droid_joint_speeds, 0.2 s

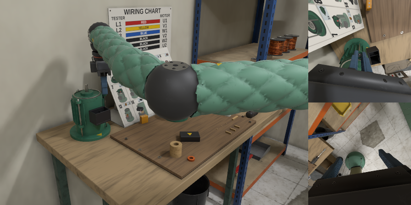R joints 86 53 -61 112 -82 115 -120, 686 -276 1133, 0 0 -100, 0 -100 0, 110. L joints 68 87 -61 81 88 -96 -98, 629 878 971, 0 0 -100, -100 2 0, 11. Torso joints 586. Base. Camera -301 958 1296, 89 -27 -38, -29 -96 0

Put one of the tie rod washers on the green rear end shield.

[0.00, 0.00, 0.00, 0.00, 0.00, 0.00, 0.00, 0.00, 0.00, 0.00, 0.00, -0.01, 0.00, 0.00, -0.01, 0.77, 0.000, 0.000, 0.000, 0.00]
